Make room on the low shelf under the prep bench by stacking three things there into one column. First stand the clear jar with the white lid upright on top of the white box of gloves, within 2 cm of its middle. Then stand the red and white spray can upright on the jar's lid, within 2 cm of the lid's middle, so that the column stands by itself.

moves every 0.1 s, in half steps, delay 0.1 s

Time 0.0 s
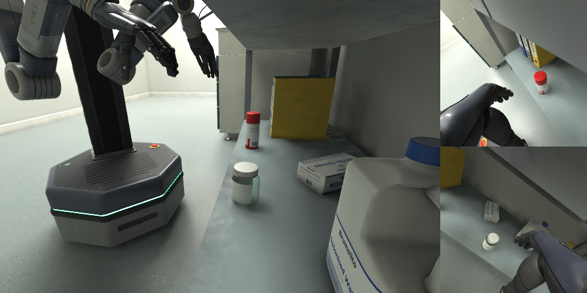C521 R461503375510599508599491487096t515488623i521606624m504606625r487607622l472604602e379508393 L492506457515598484473489404096t515512623i521394624m504394625r487393622l472396602e414500438

hold
R500502502 L500504500
R500512502e500514500 L500512500e500514500
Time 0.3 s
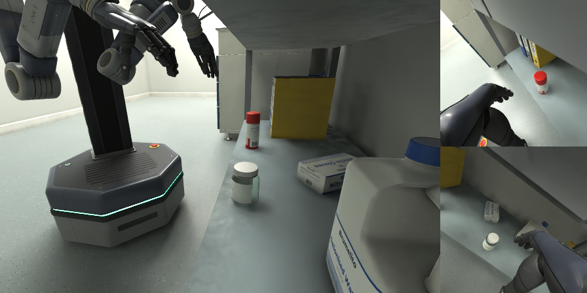C521 R461504375510599508599491487096t515488623i521606624m504606625r487607622l472604602e379508393 L492506457515598484473489404096t515512623i521394624m504394625r487393622l472396602e414500438

R498526500e500528498 L498526502e502530498
R498538500e500540500 L498538502e500540500
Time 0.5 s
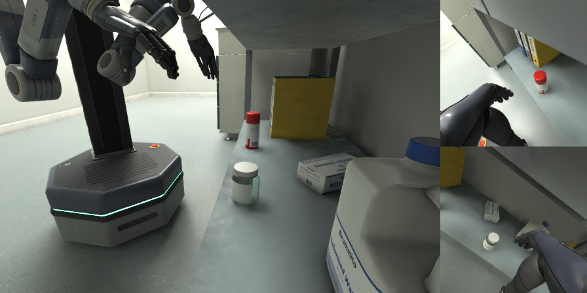C521 R461507375510599508599491487096t515488623i521606624m504606625r487607622l472604602e379511393 L492509457515598484473489404096t515512623i521394624m504394625r487393622l472396602e414503438

R500546500e498542504 L498546502e493540505
R500548502e494542503 L500550502e491538507
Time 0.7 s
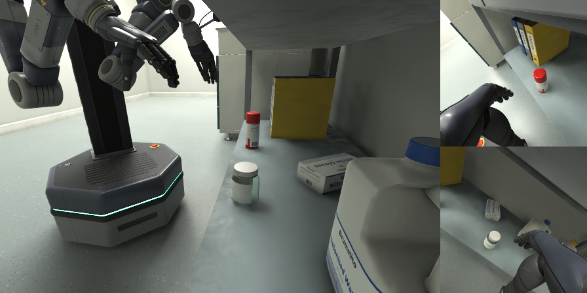C521 R461512374510599508599491487096t515488623i521606624m504606625r487607622l472604602e379516393 L492514457515598484473489404096t515512623i521394624m504394625r487393622l472396602e414507438

R500544502e496540502 L500544500e496538504
R498538500e500540500 L498538500e498538500
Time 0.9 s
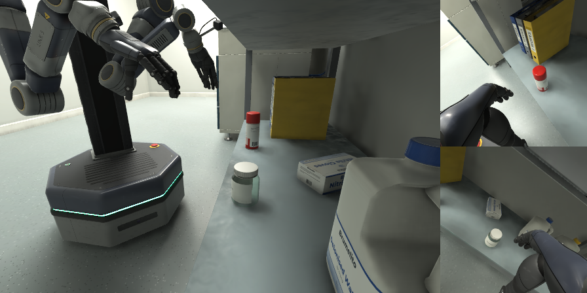C521 R461517375510599508599491487096t515488623i521606624m504606625r487607622l472604602e378521393 L492520457515598484473489404096t515512623i521394624m504394625r487393622l472396602e413512439

R498538500e500540500 L498538502e500540498
R500538502e500540500 L500538502e502542498
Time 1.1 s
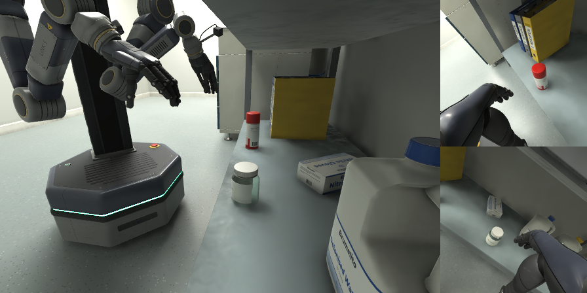C521 R461522375510599508599491487096t515488623i521606624m504606625r487607622l472604602e378525393 L492524457515598484473489404096t515512623i521394624m504394625r487393622l472396602e413516439

R500538502e500540500 L500538500e502540500
R500536500e500538500 L500538500e500540500
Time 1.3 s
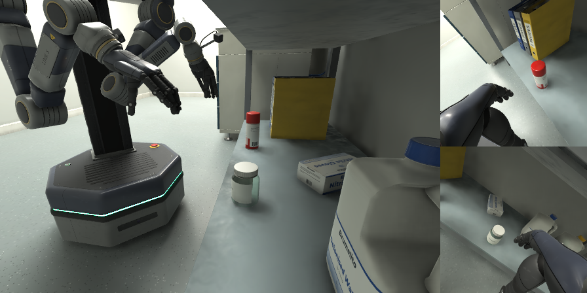C521 R461526375510599508599491487096t515488623i521606624m504606625r487607622l472604602e378530393 L492528457515598484473489404096t515512623i521394624m504394625r487393622l472396602e413521439

R498536500e502538498 L498536500e500538498
R498538500e500540500 L498538502e500540500
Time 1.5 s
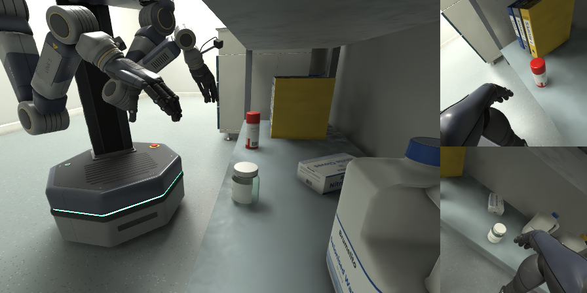C521 R461531375510599508599491487096t515488623i521606624m504606625r487607622l472604602e378534393 L492533457515598484473489404096t515512623i521394624m504394625r487393622l472396602e413525439

R500538502e500540500 L500538502e500540500
R500538502e500538500 L500538500e502540500
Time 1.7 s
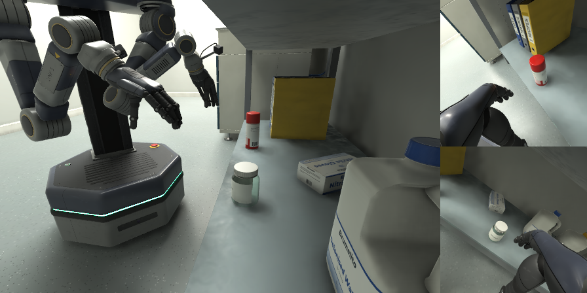C521 R461535375510599508599491487096t515488623i521606624m504606625r487607622l472604602e378538393 L492537457515598484473489404096t515512623i521394624m504394625r487393622l472396602e413529439

R500532500e504538496 L500532500e507540495
R500520500e509530495 L500520500e511536489
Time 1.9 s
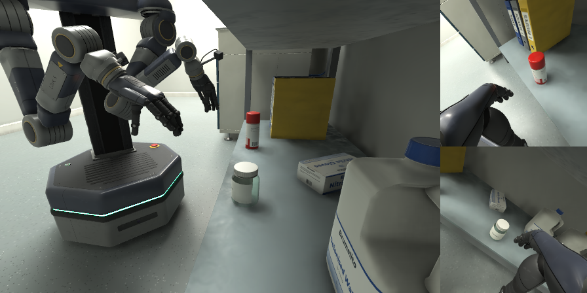C521 R461539375510599508599491487096t515488623i521606624m504606625r487607622l472604602e378543393 L492541457515598484473489404096t515512623i521394624m504394625r487393622l472396602e413534438

Re506514497 Le509518493
L498500502
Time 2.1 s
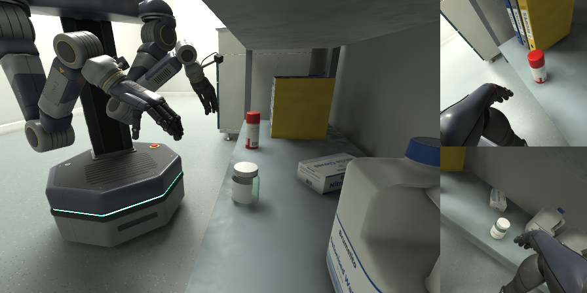C521 R461540375510599508599491487096t515488623i521606624m504606625r487607622l472604602e379545392 L492542457515598484473489404096t515512623i521394624m504394625r487393622l472396602e415536437

hold
hold
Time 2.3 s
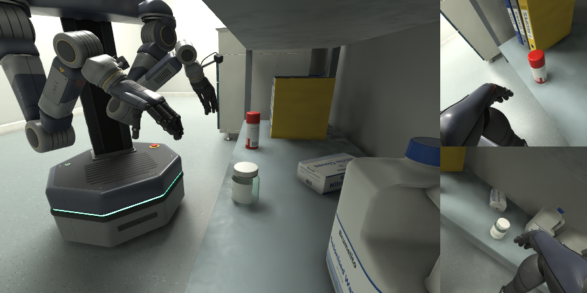C521 R461540375510599508599491487096t515488623i521606624m504606625r487607622l472604602e379544393 L492542457515598484473489404096t515512623i521394624m504394625r487393622l472396602e414536437

hold
R492500485500504500500 L506506487496508496500e482490496
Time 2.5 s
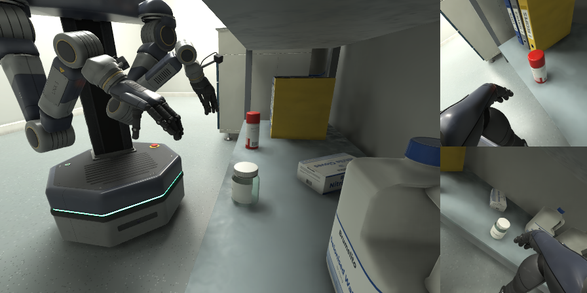C521 R461540375510599508599491487096t515488623i521606624m504606625r487607622l472604602e379544393 L492542457515598484473489404096t515512623i521394624m504394625r487393622l472396602e414536438

R484500466500510500500 L512510469495516491500e464478496
R474500443500516500500 L515514457493522489500e460482512
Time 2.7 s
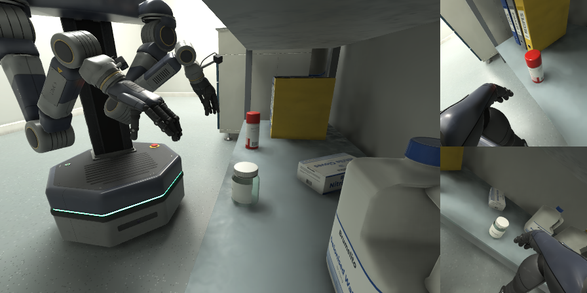C521 R459540371510599508598491484096t515488623i521606624m504606625r487607622l472604602e379545392 L494543454517597481467488406096t515512623i521394624m504394625r487393622l472396602e410534437

R466498426500522500500 L518518448489528487500e466492530
R459498417500526500500 L520518444489530487500e472498537
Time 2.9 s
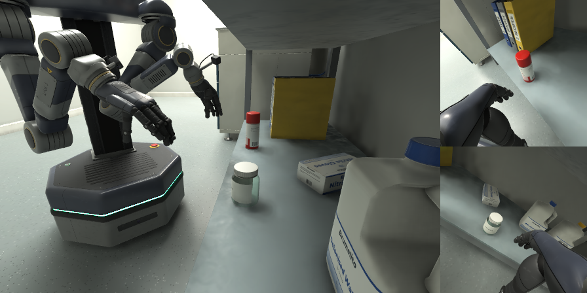C521 R456540363510599507597492476096t515488623i521606624m504606625r487607622l472604602e378545391 L496545448519595476456486411096t515512623i521394624m504394625r487393622l472396602e406533440

R454498412498526500500 L522518444490530485500e478498538
R447500416498526500500 L522518444490528485500e480500534
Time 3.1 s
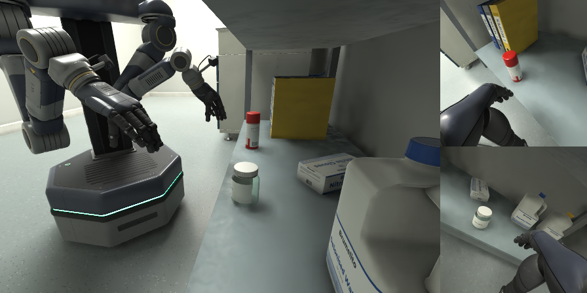C521 R451540353511599506594491466096t515488623i521606624m504606625r487607622l472604602e377545390 L498547441521593470446485417096t515512623i521394624m504394625r487393622l472396602e404533444

R445500421500526500500 L522518444489528487500e480494516
R449500434500522500500 L522518444489530487500e474478497
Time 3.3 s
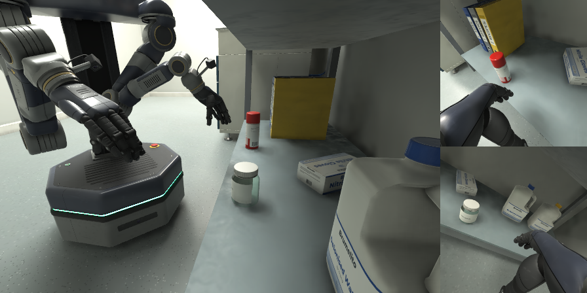C521 R445540344512599505590491457096t515488623i521606624m504606625r487607622l472604602e376545389 L501549434522590464436485424096t515512623i521394624m504394625r487393622l472396602e402532446

R458500447500518500500 L522518444490530485500e473472487
R468500462500514500500 L520518444490530485500e480478484
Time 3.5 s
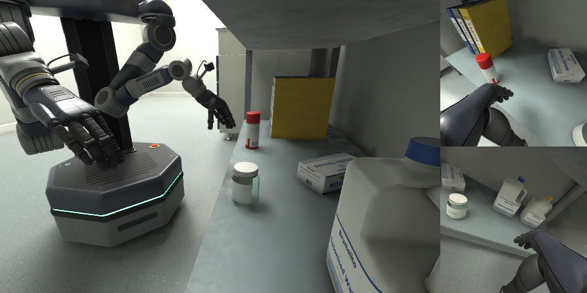C521 R440540338513599504586491450096t515488623i521606624m504606625r487607622l472604602e375545389 L504551428522588457427486433096t515512623i521394624m504394625r487393622l472396602e399529445

R479498475498510500500 L522518444490530485500e488484483
R489498489 L524518444490530485500e499496492
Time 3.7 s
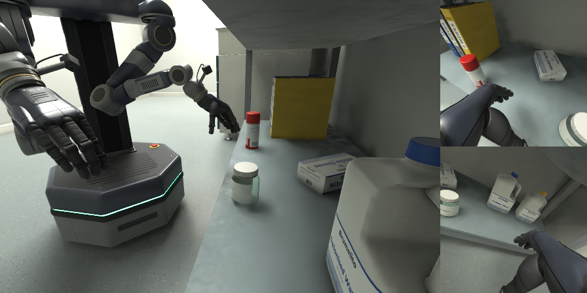C521 R437540334513599503584491447096t515488623i521606624m504606625r487607622l472604602e375545388 L507554419522584450417489445096t515512623i521394624m504394625r487393622l472396602e398528443

L524518444490528485500e510506499
L524518444490530485500e514512500
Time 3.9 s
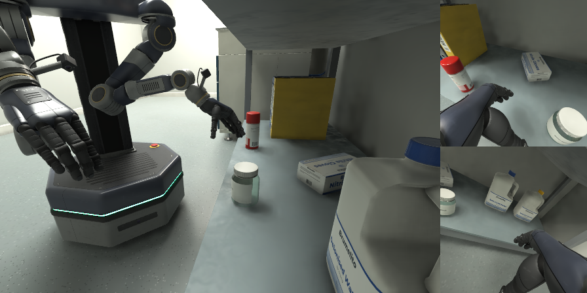C521 R437540334513599503584491447096t515488623i521606624m504606625r487607622l472604602e374545388 L509555414521582446412491453096t515512623i521394624m504394625r487393622l472396602e399528443

L524518444489530487500e520516500
L524518448489528487500e528528517
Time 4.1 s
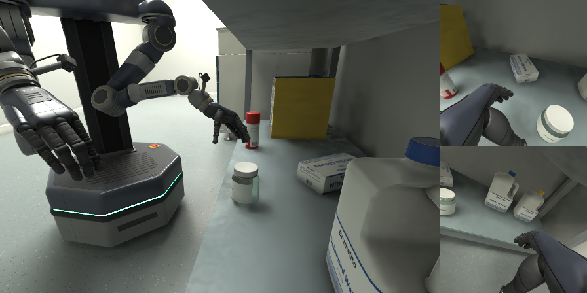C521 R437540334513599503584491447096t515488623i521606624m504606625r487607622l472604602e374545388 L511557408518578440407494464096t515512623i521394624m504394625r487393622l472396602e401530443

L522516452489526487500e532534524
L516512462493520489500e526526515
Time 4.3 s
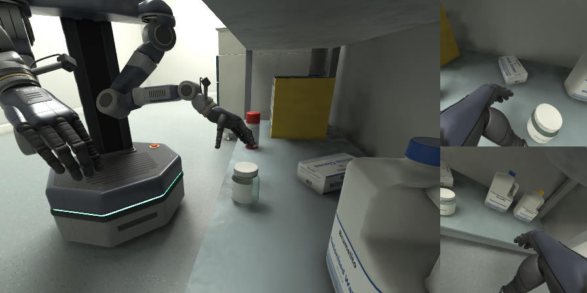C521 R437540334513599503584491447096t515488623i521606624m504606625r487607622l472604602e374545388 L514559402516575436404497473096t515512623i521394624m504394625r487393622l472396602e405534446

L511508473495514493500e519514508
L506504487496508496500
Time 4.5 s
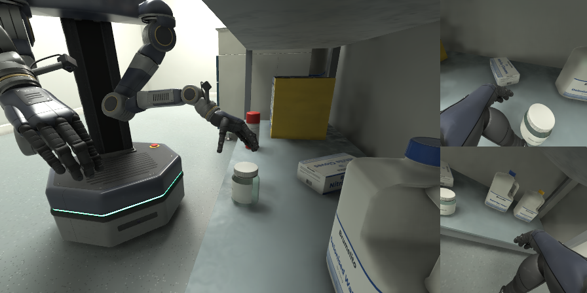C521 R437540334513599503584491447096t515488623i521606624m504606625r487607622l472604602e374545388 L515560398514573433402499479096t515512623i521394624m504394625r487393622l472396602e407536447

hold
hold
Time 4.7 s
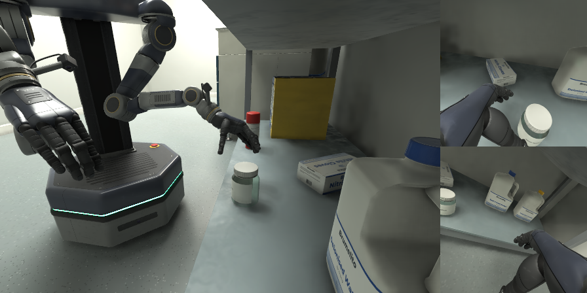C521 R437540334513599503584491447096t515488623i521606624m504606625r487607622l472604602e374545388 L515560398514573433402500480096t515512623i521394624m504394625r487393622l472396602e407536447

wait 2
L501510490
L504522478
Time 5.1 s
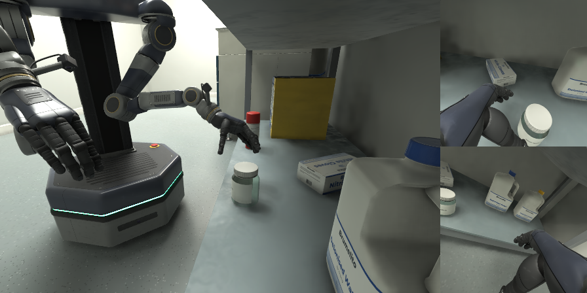C521 R437540334513599503584491447096t515488623i521606624m504606625r487607622l472604602e374545388 L515560398514573433402500480096t515512623i521394624m504394625r487393622l472396602e407536447

L506536466
L509544459
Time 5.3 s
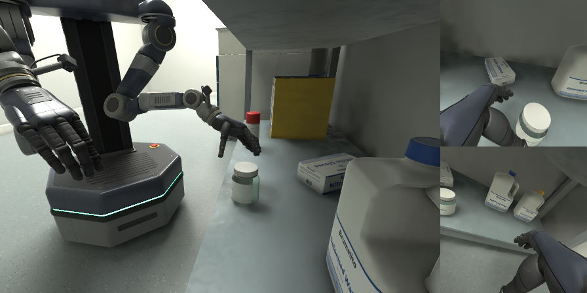C521 R437540334513599503584491447096t515488623i521606624m504606625r487607622l472604602e374545388 L516564395514573433402500480096t515512623i521394624m504394625r487393622l472396602e408536446

L509548455
L507546457
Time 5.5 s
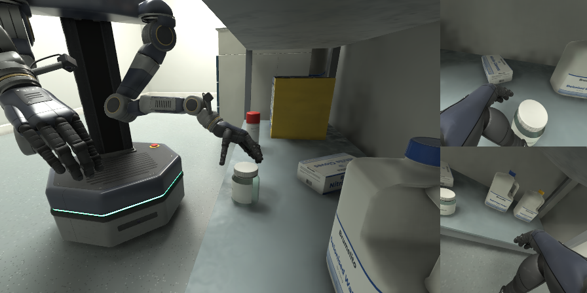C521 R437540334513599503584491447096t515488623i521606624m504606625r487607622l472604602e374545388 L517569390514573433402500480096t515512623i521394624m504394625r487393622l472396602e410536443

L506538462
L505530472
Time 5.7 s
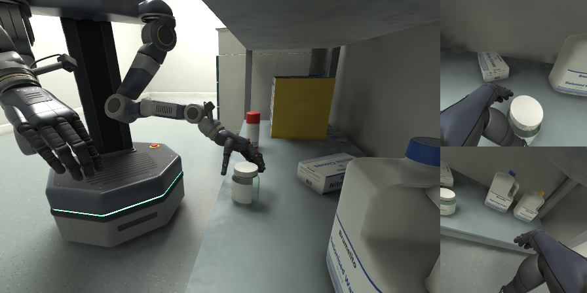C521 R437540334513599503584491447096t515488623i521606624m504606625r487607622l472604602e374545388 L518574385514573433402500480096t515512623i521394624m504394625r487393622l472396602e412536441

L502520480
L502514486
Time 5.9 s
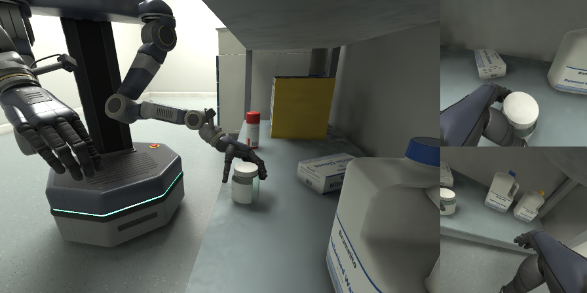C521 R437540334513599503584491447096t515488623i521606624m504606625r487607622l472604602e374545388 L518577382514573433402500480096t515512623i521394624m504394625r487393622l472396602e412536439

hold
L500500498
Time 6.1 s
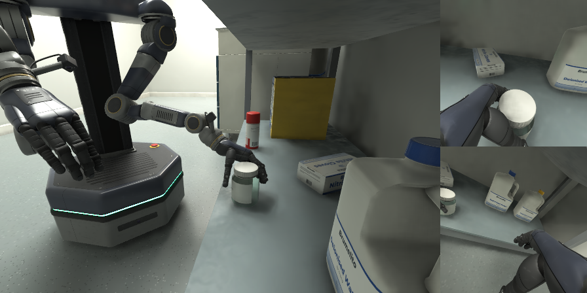C521 R437540334513599503584491447096t515488623i521606624m504606625r487607622l472604602e374545388 L518579380514573433402500480096t515512623i521394624m504394625r487393622l472396602e413536439

L500498500
hold
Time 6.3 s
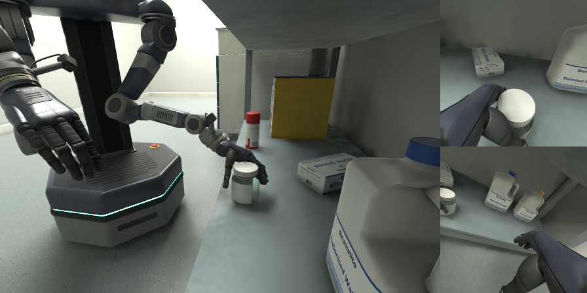C521 R437540334513599503584491447096t515488623i521606624m504606625r487607622l472604602e374545388 L518579380514573433402500480096t515512623i521394624m504394625r487393622l472396602e413536438

Lt500496501i500504501m500504500r500504500l500503502
Lm500505500r500505500
Li500505501m500505500r500505500l500503502
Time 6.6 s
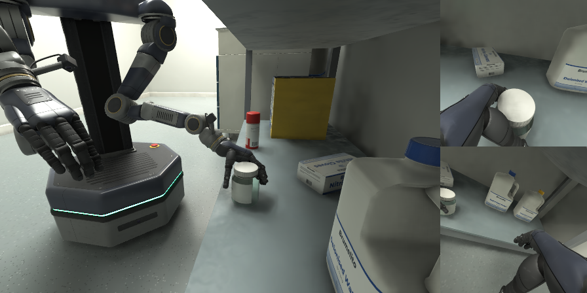C521 R437540334513599503584491447096t515488623i521606624m504606625r487607622l472604602e374545388 L518579380514573433402500480096t515509624i521398625m504397625r488397622l472398603e413536438

Lt500493500i500506500m500505500r500505500l500504502
Lt500494500m500505500r500505500
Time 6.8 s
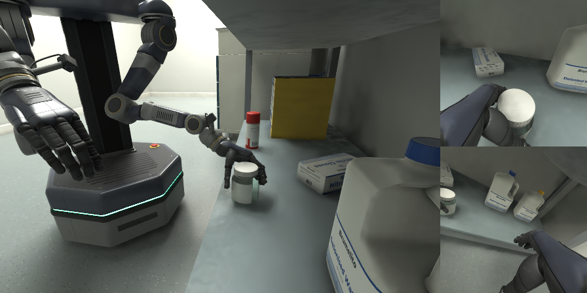C521 R437540334513599503584491447096t515488623i521606624m504606625r487607622l472604602e374545388 L518579380514573433402500480092t515507624i521401626m504399625r488399622l472399604e413536438

Lt500494500i500504500m500505500r500505500l500503502
Lt500495500i500505500m500505500r500505500
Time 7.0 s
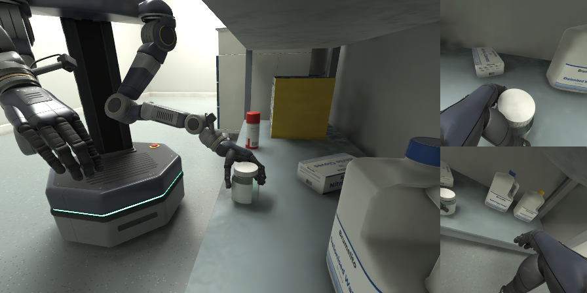C521 R437540334513599503584491447096t515488623i521606624m504606625r487607622l472604602e374545388 L518579380514573433402500480084t515502624i521404625m504403625r488402622l472402605e413536438

Lt500494500i500505500m500505500r500505500l500502501
Lt500494500i500505500m500505500r500505500l501505502
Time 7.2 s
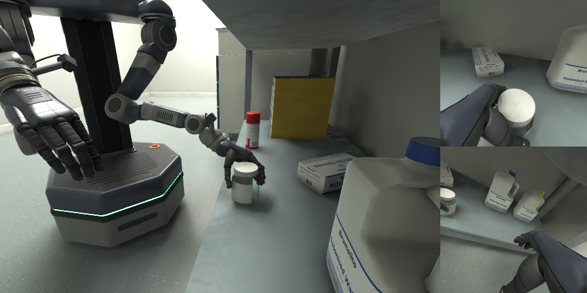C521 R437540334513599503584491447096t515488623i521606624m504606625r487607622l472604602e374545388 L518579380514573433402500480077t515499624i521407625m504406625r488406622l472404606e413536438

Lt500494500i500505500m500505500r500505500l500505502
Li500502500m500501500r500506500l500506502
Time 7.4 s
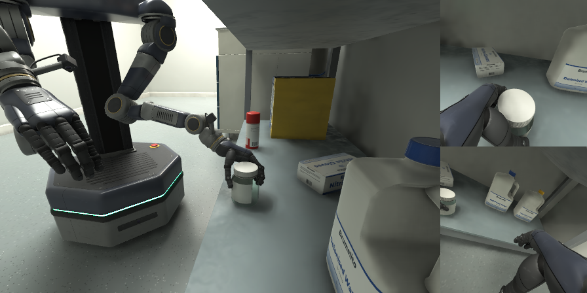C521 R437540334513599503584491447096t515488623i521606624m504606625r487607622l472604602e374545388 L518579380514573433402500480074t515498624i521409625m504407625r488409622l473408608e413536438

Lt500483500i500508500m500504500
Lt501472499i500513501m500506500
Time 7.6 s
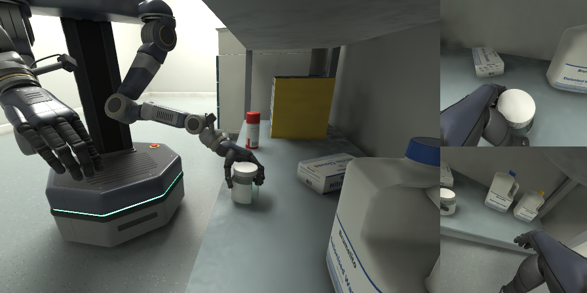C521 R437540334513599503584491447096t515488623i521606624m504606625r487607622l472604602e374545388 L518579380514573433402500480073t515497624i521409625m504407625r488411621l473413610e413536438

Lt501468497i500515500m500508499r500504500
L500496502t501468497i500517500m500510500l499498499
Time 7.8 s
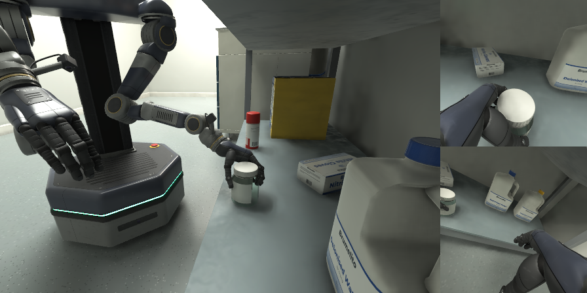C521 R437540334513599503584491447096t515488623i521606624m504606625r487607622l472604602e374545388 L518579380514573433402500480071t516495625i521409625m504407625r487410621l473414610e413536438

L506482503m500510499
L515464506t501470496
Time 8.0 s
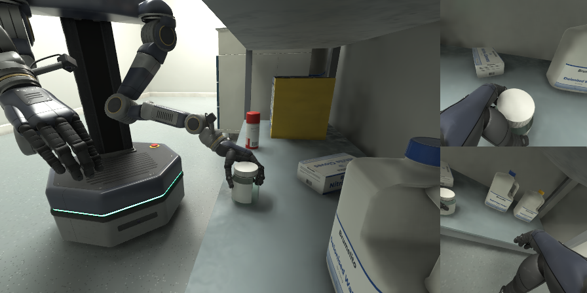C521 R437540334513599503584491447096t515488623i521606624m504606625r487607622l472604602e374545388 L519577381514573433402500480071t515495625i521410625m504408625r487410621l473415610e413536438

L537448514500496500500e526506487
L560440521500490500500
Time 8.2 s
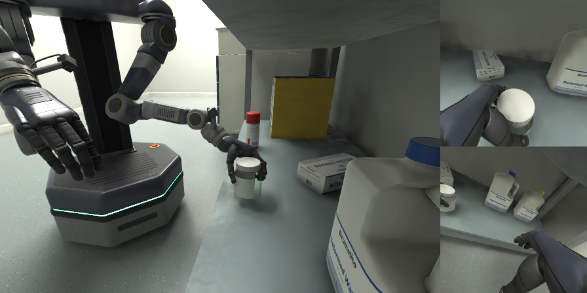C521 R437540334513599503584491447096t515488623i521606624m504606625r487607622l472604602e374545388 L523572382515573433402500479071t516495624i521410625m504408625r487410621l473415610e415536437

L577442529500484500500
L583448530500482500500
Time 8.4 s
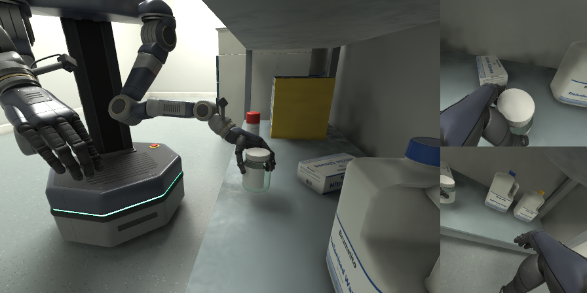C521 R437540334513599503584491447096t515488623i521606624m504606625r487607622l472604602e374545388 L531566385518573434404500473071t516495624i521410625m504408625r487410621l473415610e421536431

L589454532500480500500
L591458532498480500500
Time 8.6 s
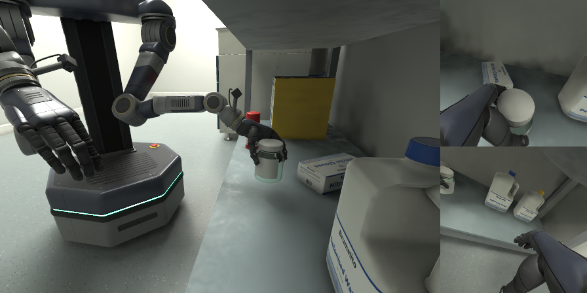C521 R437540334513599503584491447096t515488623i521606624m504606625r487607622l472604602e374545388 L541561388523573436406500466071t516495624i521410625m504408625r487410621l473415610e428534425

L593464533498480498500
L595468533500480498500
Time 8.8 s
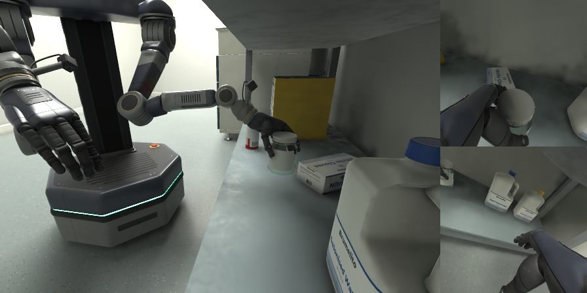C521 R437540334513599503584491447096t515488623i521606624m504606625r487607622l472604602e374545388 L552557392527573438409500459071t516495624i521410625m504408625r487410621l473415610e436531419

L595472535500480498500
L595476535500478498500
